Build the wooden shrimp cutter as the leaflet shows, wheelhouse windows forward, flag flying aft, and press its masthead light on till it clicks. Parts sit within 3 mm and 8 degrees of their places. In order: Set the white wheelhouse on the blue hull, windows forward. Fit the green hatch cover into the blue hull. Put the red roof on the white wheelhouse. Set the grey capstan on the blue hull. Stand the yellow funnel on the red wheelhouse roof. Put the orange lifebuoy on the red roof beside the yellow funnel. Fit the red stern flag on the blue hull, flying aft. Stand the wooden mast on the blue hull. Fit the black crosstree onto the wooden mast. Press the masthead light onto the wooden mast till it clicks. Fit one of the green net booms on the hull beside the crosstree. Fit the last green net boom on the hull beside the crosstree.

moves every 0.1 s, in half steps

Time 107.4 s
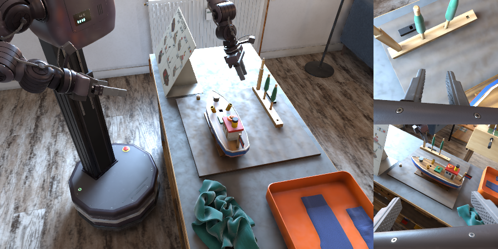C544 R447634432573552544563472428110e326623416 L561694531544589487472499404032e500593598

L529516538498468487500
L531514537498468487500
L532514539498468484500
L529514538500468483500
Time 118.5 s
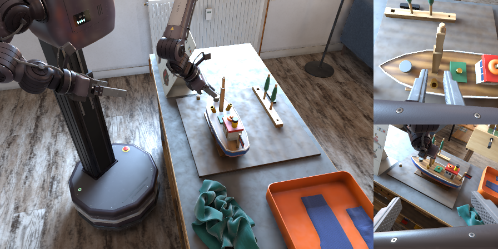C544 R447634431573552544563472428110e326623416 L525685491563576515522500402024e503584531

L500498503 B500500499
B500500490
B500500473
L498498501 B500500455
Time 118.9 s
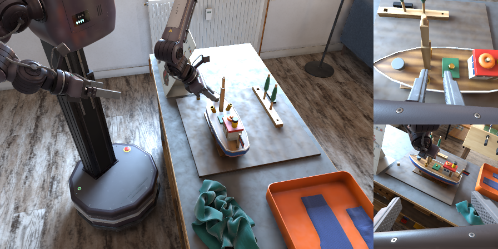C544 R442634429575552540560472425110e322623418 L523685483564576511517500401024e503584526

B500500444
B500500441
B500500444
B500500454
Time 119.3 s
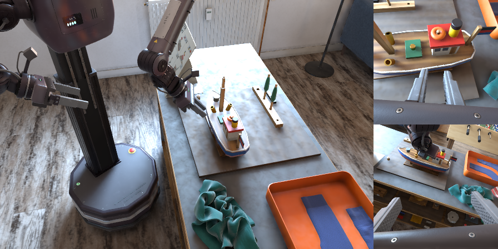C544 R423634420581552527545472415110e305623431 L513685460565576500499500400024e501584506

B500500470
hold
hold
hold
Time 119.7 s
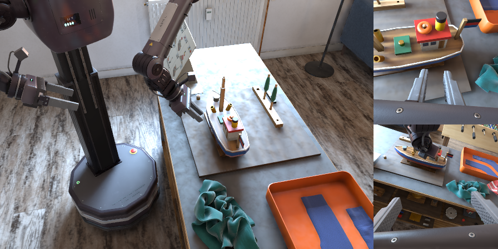C544 R420634419582552524542472414110e300623436 L511685456565576498496500400024e500584501

hold
hold
L501496504500502500504
L520490515500506500500
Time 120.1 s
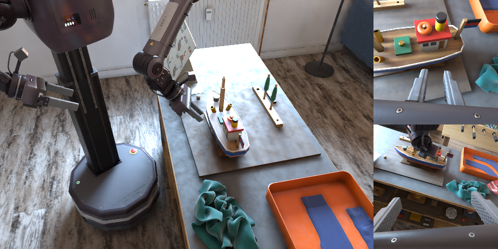C544 R420634419582552524543472414110e300623436 L512685456565576497495500400024e500584501

L545480529500514500500
L565472544500522503500
L580466554500526503500e559468625
L582464557500530503500e558492659
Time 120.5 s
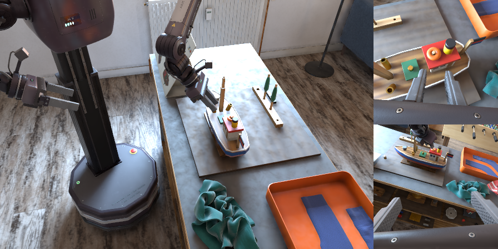C544 R420634419582552524543472414110e300623436 L527678466562577486478500402028e510577520

L580464559500530503500e547520685
L580470561501530502500e522530688
L579476564501532502500e497540683
L576484566501532502500e473550670
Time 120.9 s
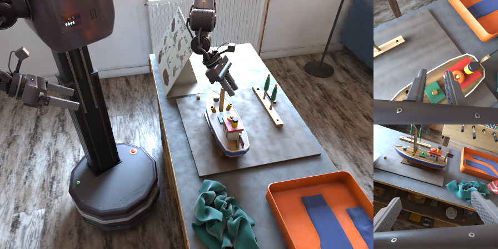C544 R420634420582552524543472414110e300623436 L544673479556578473456500410028e516583561

L575490572501534502500e458556652
L574498578501534502500
L572502581503534500500
L568506579502534499500
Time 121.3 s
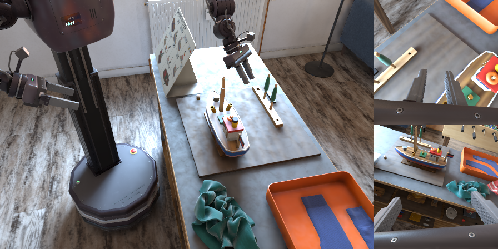C544 R420634420582552524543472414110e300623436 L560672495547579461435500424028e505592589

L567508578500534500500
L566510581501536502500
L565510582503536500500
L564510580503534500500
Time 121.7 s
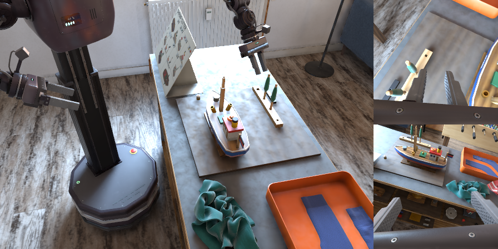C544 R420634420582552524543472414110e300623435 L575675513534580451418500443028e499595596

L564510580503534500500
L562510578504534502500
L562508578503534500500
L559508573501530502500
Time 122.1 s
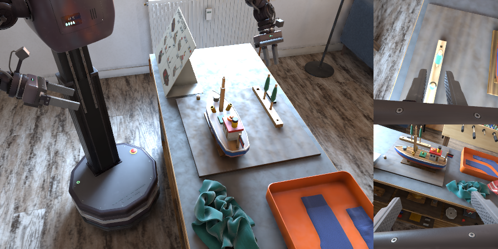C544 R420634420582552524543472414110e300623435 L590678531520581445406500466028e505593590

L552506566501526502500
L536502548502520499500
L523498533502512499500
L510498518502506499500
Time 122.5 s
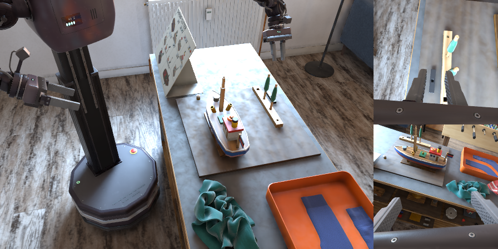C544 R421634420582552524543472414110e300623436 L598679540512582444402500479028e512595576

hold
hold
hold
hold
hold
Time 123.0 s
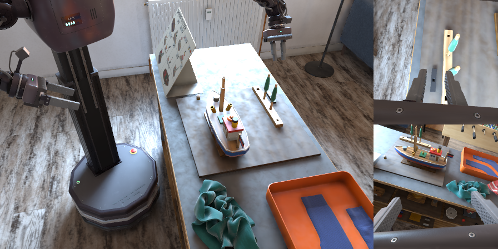C544 R420634420582552524543472414110e300623436 L598679540512582444402500479028e512595575

L494496499
hold
L494496499
L494496499
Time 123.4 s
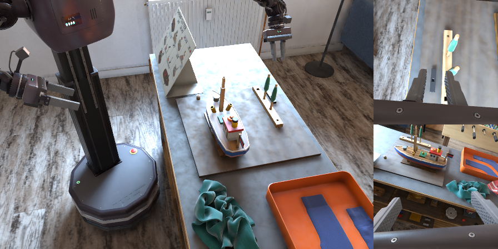C544 R420634420582552524543472414110e300623436 L597679540512582444402500479028e512595576

hold
hold
R496500501 L498498501
R496508501e500504497 L497506500e503514493
R496522501e500518497 L496518501e502526496
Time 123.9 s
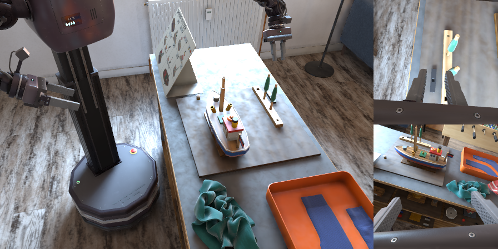C544 R420635420582552524543472414110e300623436 L597679540512582444402500479028e512596575

R497534500e502532496 L496532501e500536497
R497542500e500538497 L496542501e502542496
R497550502e500540500 L497550500e503548493
R497546502e500540500 L497544500e501546494
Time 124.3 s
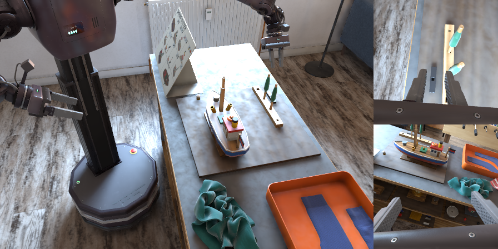C544 R420645420582552524543472414110e300632436 L597689540512582444402500479028e512605575

R496540501e500538497 L496538501e500542497
R496538501e500536497 L497536502e500540497
R496540501e500536497 L497536500e502542496
R497540500e502538496 L497536500e502542496
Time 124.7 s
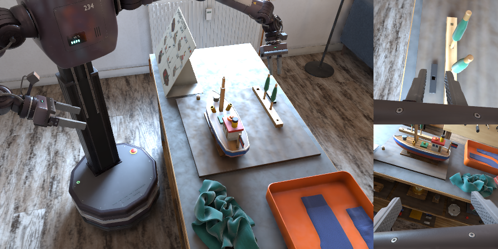C544 R420654420582552524543472414110e300641436 L597698540512582444402500479028e512614575

R497540500e502538496 L497538500e502542496
R496538501e500538497 L497536500e502542496
R496536501e500538497 L496536501e500542497
R496538501e500536497 L497536502e500542497
